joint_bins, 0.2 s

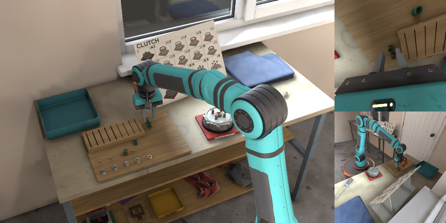R joints 4 14 97 0 69 21, 774 -54 67, 0 -1 -100, 43 90 -1, 30. Camera -161 671 1103, 57 -50 -65, -68 -74 -2

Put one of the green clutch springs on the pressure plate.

128 128 128 128 128 128 71
